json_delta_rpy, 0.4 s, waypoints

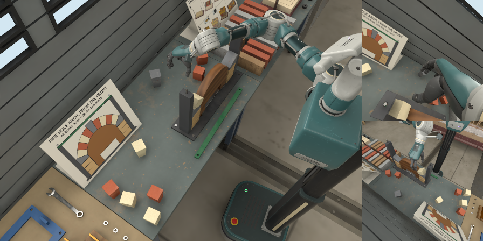R 617 -109 369, 2 12 -99, 99 -16 0, 70, tips 15 4 124, 24 89 125, 7 89 125, -10 40 66, -21 40 59. Base. Camera 247 654 1369, 22 -46 -86, -90 -43 1

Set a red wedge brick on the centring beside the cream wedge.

{"arm": {"position": {"x": 0.9, "y": 3.4, "z": -0.1}, "rotation": {"roll": -0.2, "pitch": 0.0, "yaw": 0.0}, "thumb": {"thumb_x": 0.1, "thumb_y": 0.1, "thumb_z": -0.4}, "index": {"index_x": -0.1, "index_y": -0.2, "index_z": 0.0}, "middle": {"middle_x": 0.0, "middle_y": -0.1, "middle_z": 0.0}, "ring": {"ring_x": -0.1, "ring_y": -0.3, "ring_z": 0.0}, "little": {"little_x": 0.2, "little_y": 0.0, "little_z": 0.2}}, "base": {"forward": 18.1, "left": 92.0, "turn_left": 0.0}}
